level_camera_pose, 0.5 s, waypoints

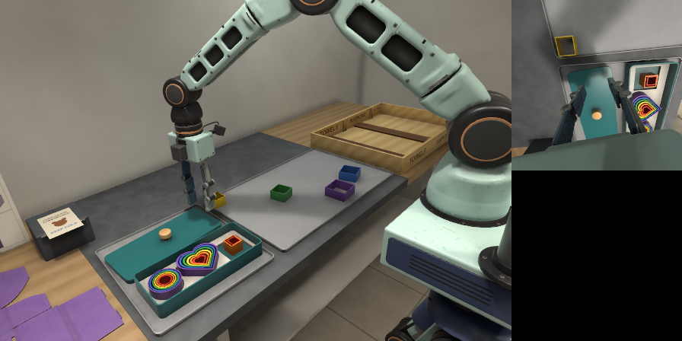R -168 448 753, 1 100 -1, 80 -1 -60, 52. Base. Camera 535, -2 44 90, 100 6 0
R458612438501600499580499440052 B500500500

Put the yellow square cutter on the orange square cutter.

R463615465501600500567499426052
